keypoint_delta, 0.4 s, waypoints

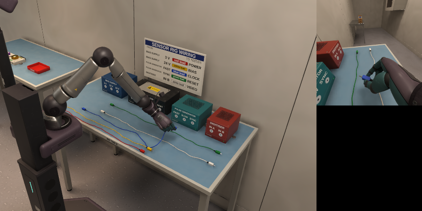R 116 984 1342, 53 80 29, 48 0 -87, 2, tips 16 34 124, 16 58 125, 7 45 63, -10 43 56, -22 41 51. Base. Camera 1077, 2 53 85, 100 -3 0

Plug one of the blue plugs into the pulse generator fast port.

R499520587451500539459500557t501506498i501493498m500500500r500500500l501499501 B500500500
